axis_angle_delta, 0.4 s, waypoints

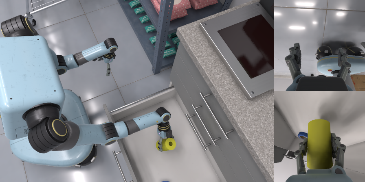R 578 -380 88, -11 -59 -80, 93 22 -29, 67. L 432 241 111, -31 0 -95, 0 -100 0, 104. Camera 334 -520 1443, 16 36 -92, 92 -40 0

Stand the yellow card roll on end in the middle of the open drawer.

right position: 0.6 -1.9 -0.3; rotation: -0.56 -0.65 -0.51 18.3; gripper: 6.1
left position: 0.0 0.0 0.0
